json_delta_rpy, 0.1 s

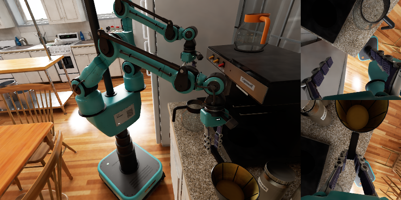R 735 -42 155, 16 -13 -98, -62 -78 0, 21. L 411 299 243, 0 0 -100, 0 -100 0, 116. Camera 864 -482 643, -61 60 -52, 73 68 -7

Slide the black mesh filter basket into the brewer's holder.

{"right": {"position": {"x": -11.4, "y": 2.9, "z": 9.4}, "rotation": {"roll": -0.4, "pitch": -0.1, "yaw": 4.2}, "grip": 0.01}}
